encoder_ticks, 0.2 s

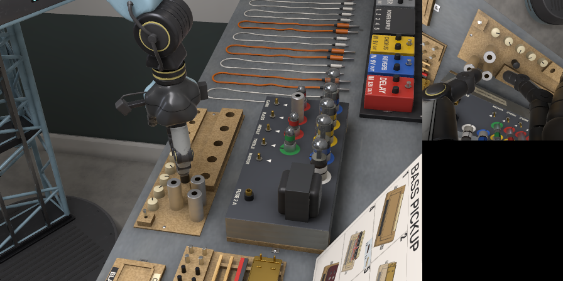R joints 9 45 22 104 -27 36 -122, 712 90 112, 0 0 -100, -88 48 0, 36, tips 0 -31 176, 30 122 160, 0 28 178, -30 124 157. Torso joints 667. Camera 1507 -495 867, -62 52 -59, 68 73 -7
2151,2562,2303,3234,1738,2458,665,36,0,-31,176,30,122,160,0,28,178,-30,124,157,667

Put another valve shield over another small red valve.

2161,2575,2291,3240,1728,2437,665,36,0,-30,176,30,126,155,0,28,178,-30,124,157,667
